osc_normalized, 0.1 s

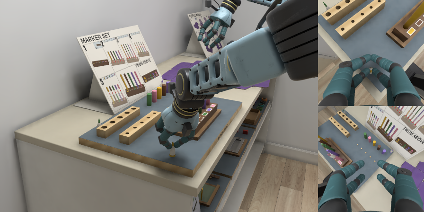R 519 -252 248, 38 39 -84, 71 -71 0, 27, tips 19 -22 131, 19 22 131, -19 22 131, -19 -22 131. L 436 239 78, 38 -38 -84, -71 -71 0, 0, tips 19 6 131, 19 -7 131, -19 -10 132, -19 10 132. Base. Camera 151 905 456, 41 -84 -37, -89 -45 3

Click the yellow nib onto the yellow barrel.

[-0.002, 0.001, 0.001, 0.000, 0.000, 0.000, 0.51, 0.000, 0.000, 0.000, 0.000, 0.000, 0.000, 0.000, 0.000, 0.000, 0.000, 0.000, 0.000, 0.003, -0.093, 0.106, -0.001, -0.001, 0.030, 1.00, 0.000, 0.000, 0.000, 0.000, 0.000, 0.000, 0.000, 0.000, 0.000, 0.000, 0.000, 0.000, 0.000, 0.000, 0.000]
